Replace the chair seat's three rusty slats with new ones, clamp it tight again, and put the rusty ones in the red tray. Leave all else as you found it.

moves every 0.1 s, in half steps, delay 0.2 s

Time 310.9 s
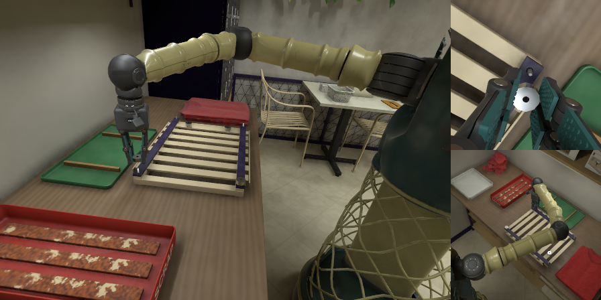C529 R442590399500600500402500479023e514519495

R504502488e496510493
R506504477e493506486
R506508477
R505508482
R504508492
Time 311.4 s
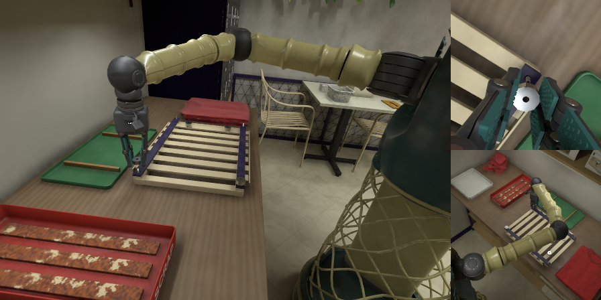C529 R442591395500600500402500479023e513520492

R503508498
R502510499
R502510499
hold
R502500499
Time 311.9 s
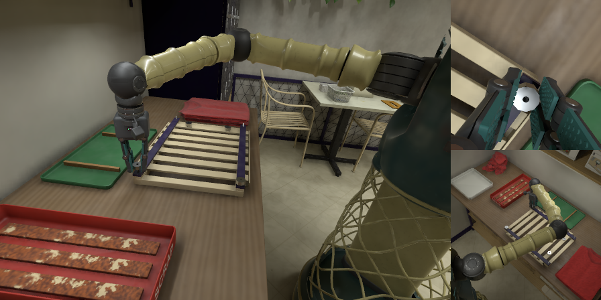C529 R443594394500600500402500479023e513520491

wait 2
R500504500
R502510499500506500506
R502508499500542500500
R502502499500580500500
R502502499500598500500
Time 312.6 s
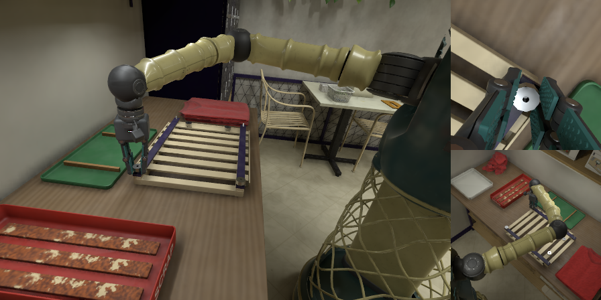C529 R443596394500600500401500485023e513521491

R502502499500602500500
R502502499500602500500e499502498
R502502499500604500500
R502502499500602500500
R502502499500602500500
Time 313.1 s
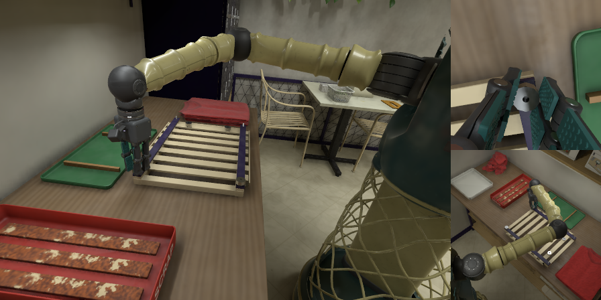C529 R443596394500600500427500568023e513520491

R502502499500604500500e499502498
R502502499500602500500
R502502499500602500500
R502502499500602500500
R501502497500602500500e499502498
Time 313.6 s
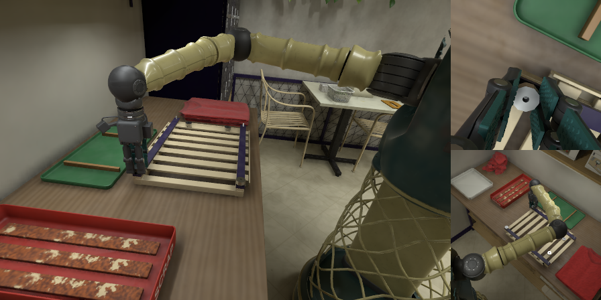C529 R443596394500600499513501599023e513519491

R501502497500604500500
R502502499500604500500
R502502499500602500500
R502502499500602500500e499502498
R501502497500584500515
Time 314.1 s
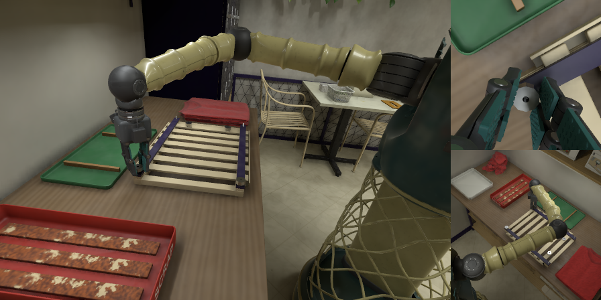C529 R443596394500600499589500546023e513519491

R501502497500546500513
R502502499500496500500
R503498501500444500500
R502498499500410500500
R502498499500400500500e499504498
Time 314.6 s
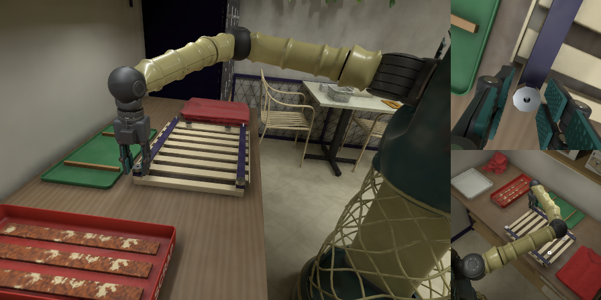C529 R443596394500600500599500511036e513519491

R502498499500398500500
R502498499500398500500
R502498499500398500500
R502500499500398500500
R502498499500398500500e501510504
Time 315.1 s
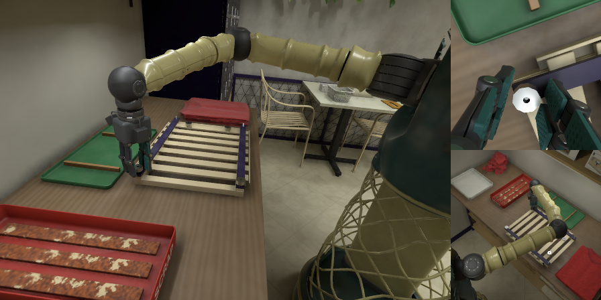C529 R443596394500600500558500581036e513519491

R502498499500398500500
R501500502500398500500
R502500499498400501500
R502496499498400501500
R502498499501398502500
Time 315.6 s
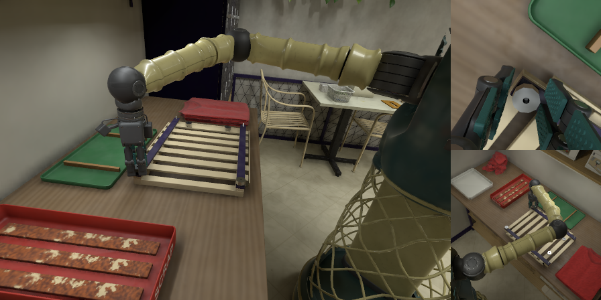C529 R443596394500600500467500595036e513520491

R500498500501398502500
R502498499500400500500e500504500
R502498499500398500500
R502498499500398500500
R502496499500400500500
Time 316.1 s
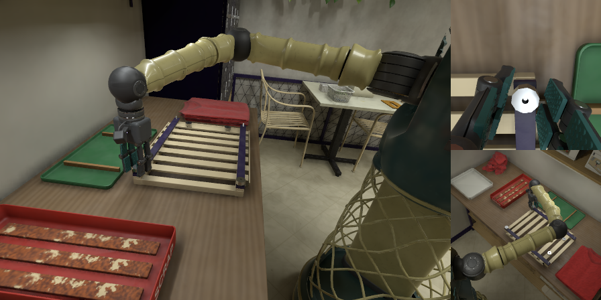C529 R443596394500600499402500519036e513521491

R502498499502398499500
R500500500500398500500e499506498
R500500500500400500500
R503500501500398500500
R502496499500398500500
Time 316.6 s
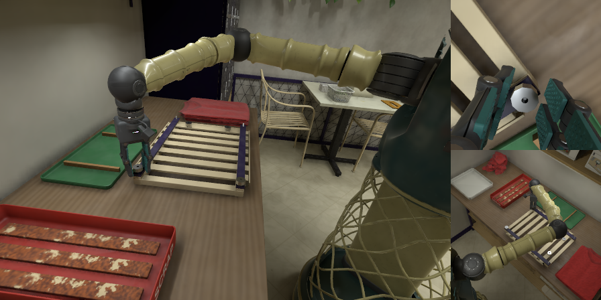C529 R443596394500600499421500439036e513521491

R502498499501412502483
R502498499501450502500
R502498499500498500500
R502498499500550500500e499504498
R502498499500586500500
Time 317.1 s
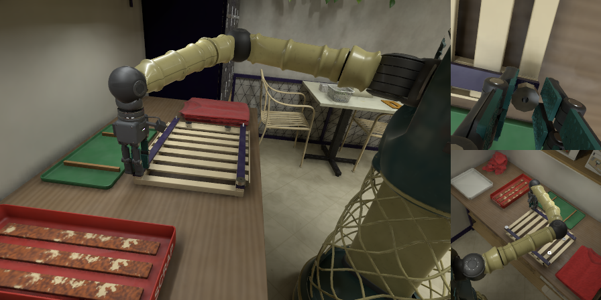C529 R443596394499600500487500401024e513521491

R502498499500600500500
R502498499500602500500
R502498499500602500500e499502498
R502498499500602500500
R502498499500602500500
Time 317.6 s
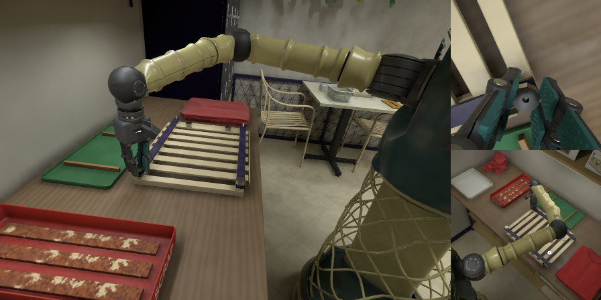C529 R443596394500600500425500434024e513520491

R502498499500600500500
R502498499500602500500
R502498499500602500500e498504501
R501498497500602500500
R502498499501602502500
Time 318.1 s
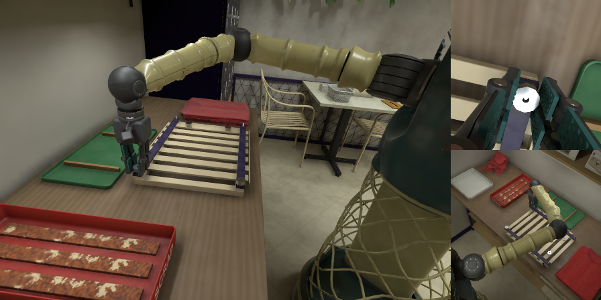C529 R443596394500600500405500532024e513521491

R501498497501600502500
R501498497500602500500
R502498499498602501500
R502498499501602502500e502506503
R502498499500602500500
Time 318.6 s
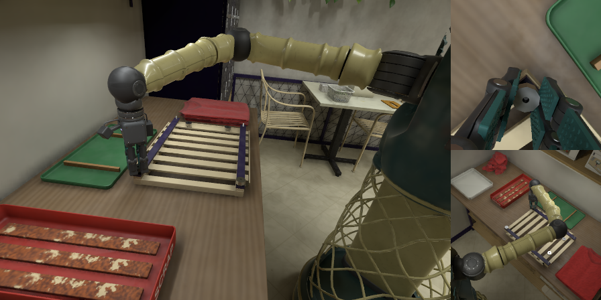C529 R443596394500600500471500596024e513520491

R501498497500602500500
R501498497500600500500
R502498499500602500500
R502498499501602502500
R502498499501602502500
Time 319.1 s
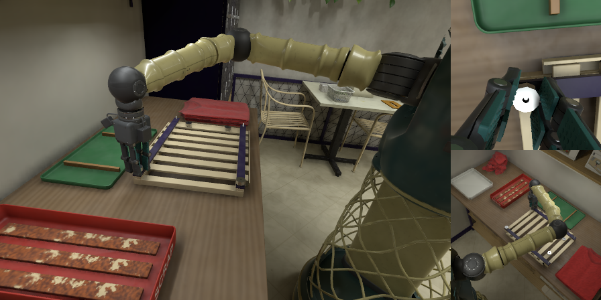C529 R443596394500600500553500585024e513520491

R502498499500600500500
R502498499500594500514e499502498
R502498499500560500512
R502498499500524500500
hold
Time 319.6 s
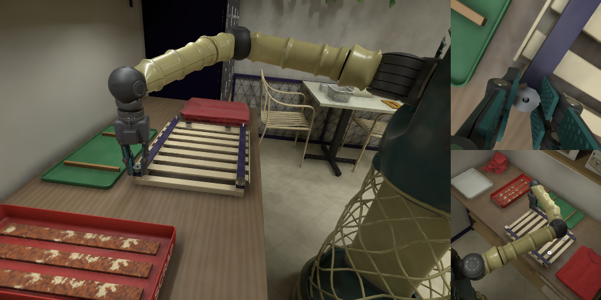C529 R443596394500600500600500502034e513519491

hold
hold
hold
R502498499500458500500
R502498499500416500500
R502498499500398500500
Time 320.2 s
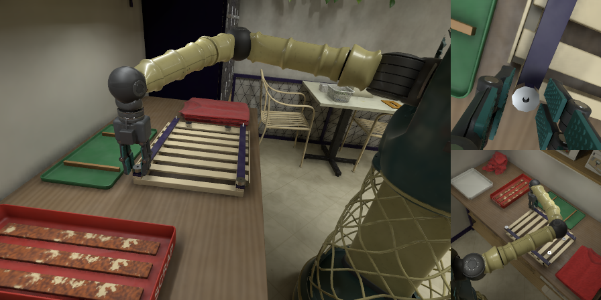C529 R443596394500600500600500501036e513519491

R500498500500398500500
R500498500500398500500e501506502
R502498499500398500500
R503498501500400500500
R502496499500400500500
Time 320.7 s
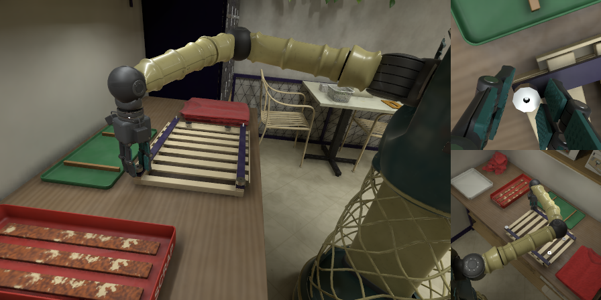C529 R443596394500600500550500587036e513520491

R502498499500398500500
R502498499500398500500e501508504
R502498499500398500500
R501500502500398500500
R502500499500398500500
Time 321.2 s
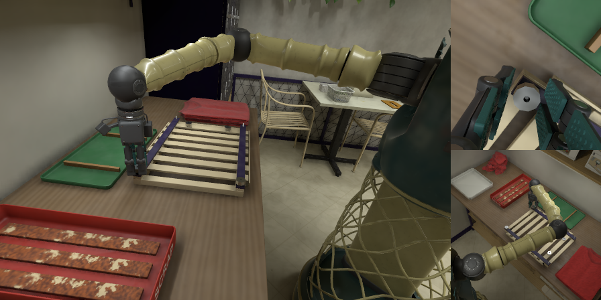C529 R443595394500600500468500595036e513520491

R502498499500400500500
R502498499500398500500
R500498500500398500500
R502498499500400500500e501504502
R502498499500398500500
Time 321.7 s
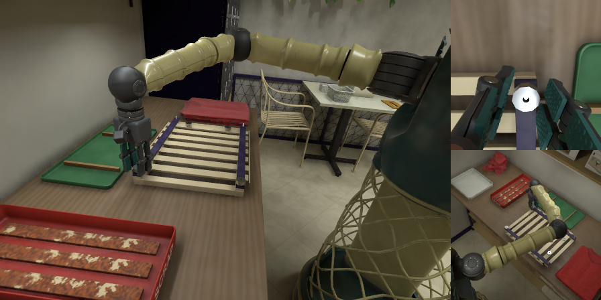C529 R443596394500600500402500519036e513520491

R502498499500398500500
R500496500500400500500
R502498499500400500500e500504500
R502498499500406500483
R502500499500442500500
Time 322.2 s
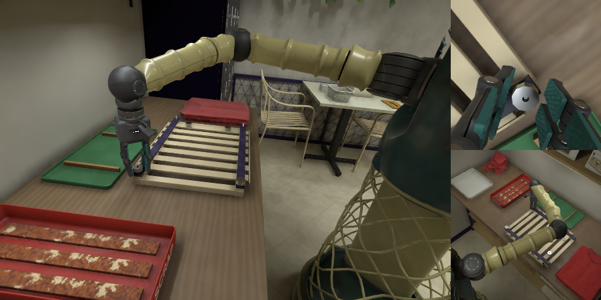C529 R443596394500600500421500439036e513520491

R502498499500488500500
R502498499500540500500
R502498499500580500500
R502498499500598500500
R502498499500602500500e499502498
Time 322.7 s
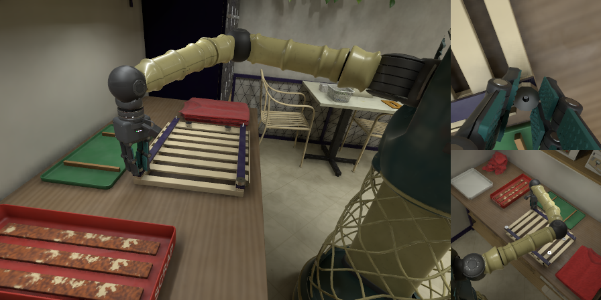C529 R443596394500600500430500428023e513521491

R502498499500604500500
R502498499500602500500
R502498499500602500500
R502498499500602500500e499502498
R502498499500602500500
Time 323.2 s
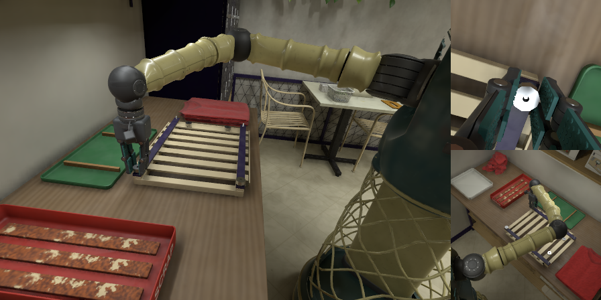C529 R443596394500600500403500525023e513520491

R502498499500600500500
R502498499500602500500
R502498499500602500500e498502501
R502498499500602500500
R502498499500600500500
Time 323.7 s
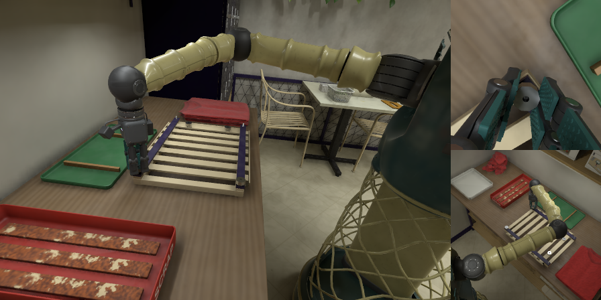C529 R443596394500600500464500593023e513520491

R502498499500602500500
R502498499500602500500
R502498499500602500500e501506502
R502498499500602500500
R502498499500602500500
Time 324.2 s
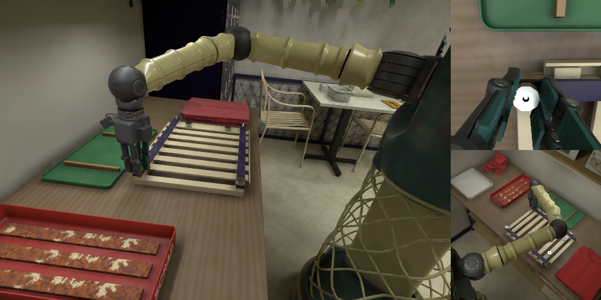C529 R443596394500600499555501584023e513520491

R502498499500600500500
R502498499500602500500
R502498499500596500515
R502498499500560500513
R502498499500516500500
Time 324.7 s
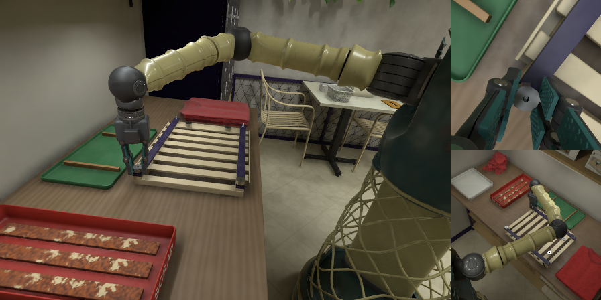C529 R443596394500600499599500514023e513519491

R502498499500462500500
R502498499500420500500
R502500499500402500500e499506498
R502500499500400500500
R500498500501398502500
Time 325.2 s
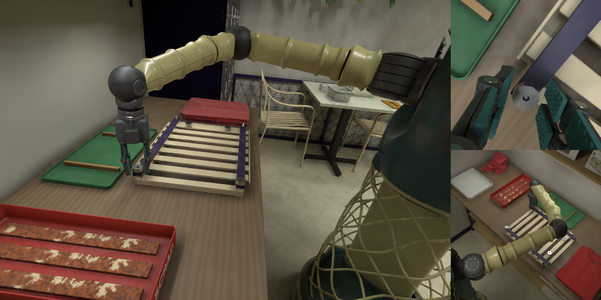C529 R443596394500600499594500535036e513519491

R500496500501398502500
R503498501500398500500
R502500499500398500500e499510503
R502500499500400500500
R503500501500400500500
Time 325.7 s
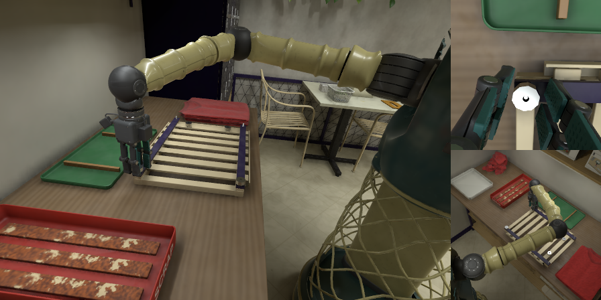C529 R443596394500600499526501597036e513519491

R502498499500398500500
R502496499500398500500
R502498499500398500500
R500498500500398500500
R500498500500398500500e500506500
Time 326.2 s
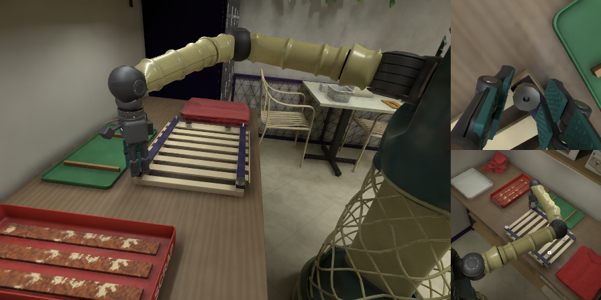C529 R443596394500600499437500577036e513520491

R502498499501400502500
R502498499501400502500
R502496499500398500500
R502498499500398500500
R502500499500398500500
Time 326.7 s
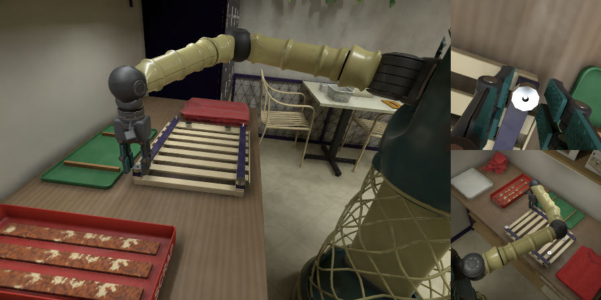C529 R443596394500600500401500484036e513520491

R502500499500398500500e499506498
R502498499500406500500
R500498500500442500500
R500498500500478500500
hold
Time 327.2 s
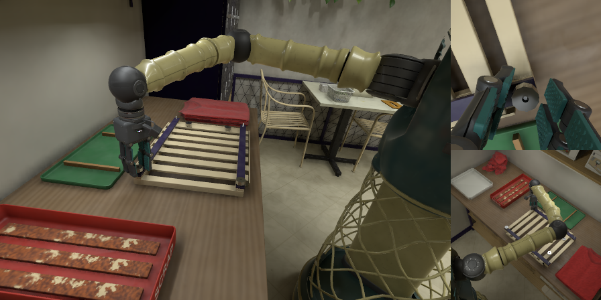C529 R443596394500600499443499418036e513521491

hold
R502498499500502500483
R503498501500510500500
R503498501500544500500
R502498499500580500500
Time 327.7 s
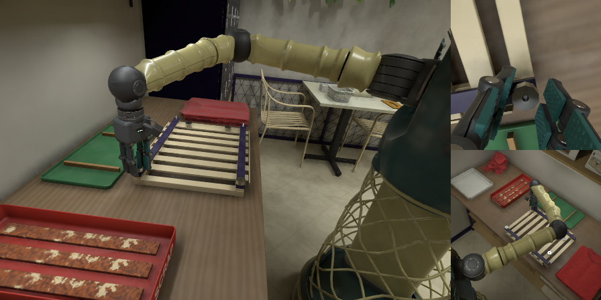C529 R443596394500600499444499417023e513521492

R502498499500598500500e498500497
R502498499500602500500
R502498499500602500500
R502498499500602500500
R502498499500602500500e498502497
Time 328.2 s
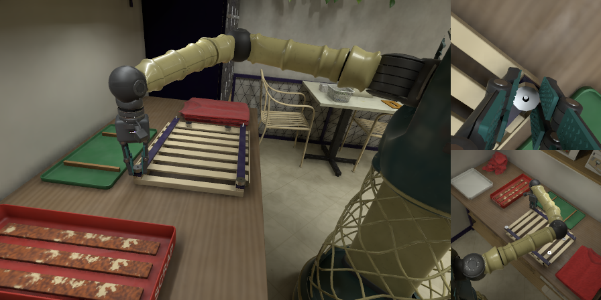C529 R443596394500600499402499479023e513521492

R502498499500602500500
R502498499500602500500
R502498499500602500500
R502498499500602500500e499502498
R502498499500602500500
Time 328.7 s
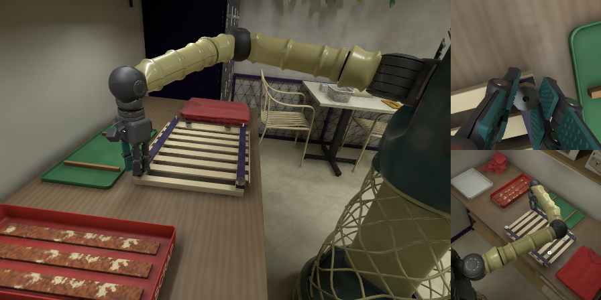C529 R443596394500600500433500574023e513520491

R502498499500602500500
R502498499500600500500
R502498499500602500500
R502498499500602500500e501502502
R502498499500602500500
